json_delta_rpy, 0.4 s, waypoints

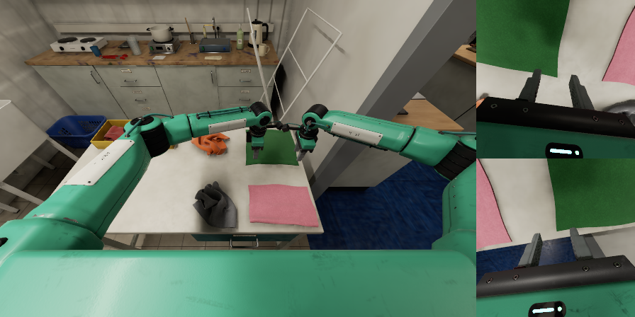R 602 -279 952, 0 0 -100, 100 -1 0, 46. L 614 -82 952, -1 0 -100, -100 1 1, 46. Base. Head 0 52. Camera 132 -2 1516, 62 0 -79, 0 -100 0

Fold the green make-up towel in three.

{"right": {"position": {"x": 78.5, "y": 0.6, "z": -23.3}, "rotation": {"roll": 0.1, "pitch": -0.4, "yaw": -0.5}}, "left": {"position": {"x": 78.6, "y": -1.5, "z": -23.8}, "rotation": {"roll": -0.4, "pitch": -0.3, "yaw": -1.0}}, "base": {"forward": 0.0, "left": -0.2, "turn_left": 0.0}, "head": {"pan": 0.1, "tilt": 0.0}}
